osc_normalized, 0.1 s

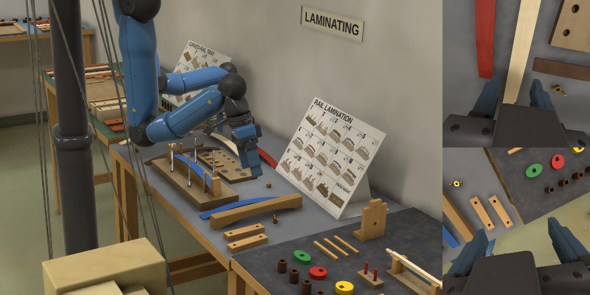R 339 -433 252, 21 -17 -96, -2 -98 17, 94. L 472 366 82, 0 0 -100, -97 -24 0, 47. Base. Camera -126 -1985 935, 22 91 -36, 97 -24 1

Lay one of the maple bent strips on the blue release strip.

[0.000, 0.000, 0.000, 0.000, 0.000, 0.000, -1.00, -0.003, 0.011, -0.079, 0.000, 0.000, 0.000, 0.00, 0.000, 0.000, 0.000]
